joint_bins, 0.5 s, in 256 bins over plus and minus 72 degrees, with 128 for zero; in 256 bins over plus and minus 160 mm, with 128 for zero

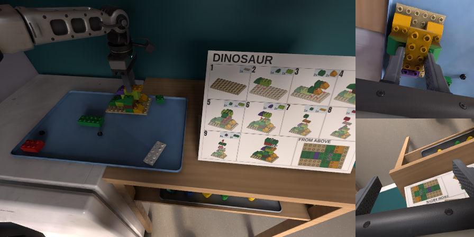R joints 12 124 5 134 -53 79 -142, 267 -303 232, 0 0 -100, 0 100 0, 110. L joints 99 43 -107 70 -80 82 -55, 545 309 99, 0 0 -100, -99 -17 0, 31. Torso joints 409. Base. Head 15 46. Camera 118 21 433, 67 18 -72, 26 -97 0

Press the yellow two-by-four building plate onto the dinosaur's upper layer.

128 128 128 128 128 128 128 255 129 128 128 129 128 129 129 97 128 128 128 128 128 128
